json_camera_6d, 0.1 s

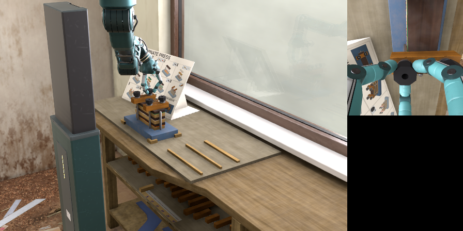R -120 -127 2290, 0 93 37, -100 0 -1, 29, tips 0 -22 152, 19 11 152, -21 12 152. Base. Camera 926, 0 -93 -37
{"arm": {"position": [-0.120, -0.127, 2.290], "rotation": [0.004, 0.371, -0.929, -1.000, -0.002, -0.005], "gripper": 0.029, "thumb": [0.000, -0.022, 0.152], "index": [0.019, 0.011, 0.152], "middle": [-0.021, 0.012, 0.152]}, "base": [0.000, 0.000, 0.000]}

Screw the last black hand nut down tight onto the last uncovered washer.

{"arm": {"position": [-0.120, -0.129, 2.291], "rotation": [-0.415, 0.341, -0.844, -0.910, -0.158, 0.384], "gripper": 0.014, "thumb": [0.000, -0.012, 0.147], "index": [0.006, 0.003, 0.145], "middle": [-0.006, 0.003, 0.145]}, "base": [0.000, 0.000, 0.000]}
